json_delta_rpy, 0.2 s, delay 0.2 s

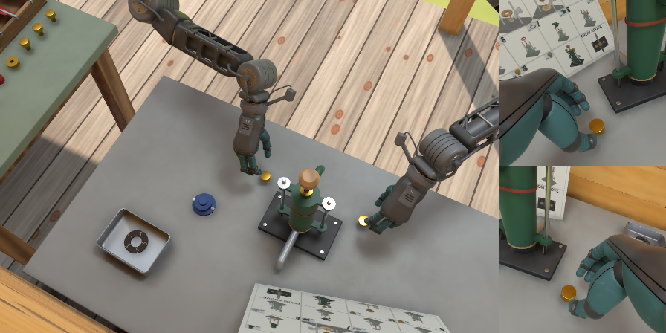R 463 -50 71, 7 29 -95, 98 -19 1, 37, tips 15 20 124, 24 73 126, 6 73 125, -10 40 66. L 501 247 73, -2 -29 -96, -99 10 -1, 38, tips 15 -20 124, 24 -73 126, 6 -73 125, -10 -40 66. Base. Camera 984 139 1174, -41 -17 -90, -34 94 -3

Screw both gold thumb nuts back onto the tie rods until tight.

{"right": {"position": {"x": 5.0, "y": 5.8, "z": -13.4}, "grip": 0.37}, "left": {"position": {"x": 2.3, "y": -7.8, "z": -12.5}, "grip": 0.38}}
